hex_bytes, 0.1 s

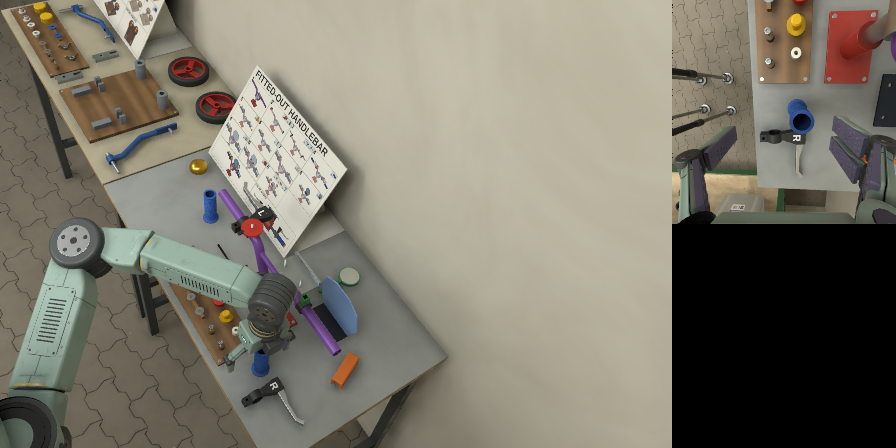R -9 1149 552, -9 99 5, 82 5 57, 110. Base. Camera 1263, 11 78 62, 99 -14 0

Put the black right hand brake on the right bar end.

7558048A98327D97F914E800800800
